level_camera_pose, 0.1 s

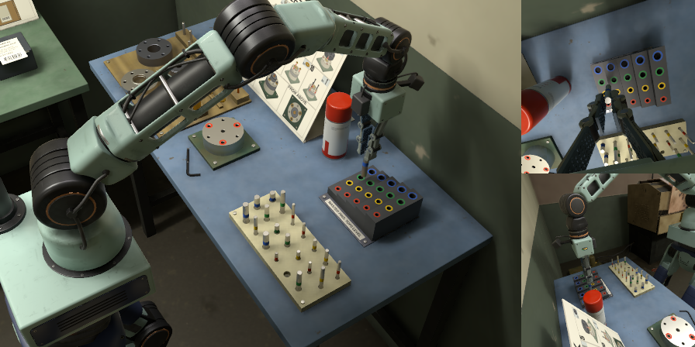R 224 960 956, 0 100 1, 52 1 -85, 12. Base. Camera 1080, 0 74 68, 100 1 0
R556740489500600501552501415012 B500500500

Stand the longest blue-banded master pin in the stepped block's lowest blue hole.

R561742495501600501552501415000
